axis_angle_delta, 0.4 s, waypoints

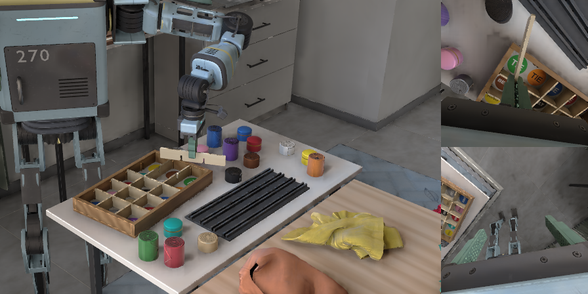R 385 -197 371, 0 0 -100, 0 -100 0, 110. L 349 383 105, 0 0 -100, 89 -45 0, 4. Base. Camera 2035 0 1025, -86 24 -46, 25 97 3

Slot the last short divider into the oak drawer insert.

right position: 0.0 0.0 0.0
left position: -1.7 -6.1 -0.6; rotation: -0.01 0.01 -1.00 16.8; gripper: 0.0
base: 0.0 0.0 0.0
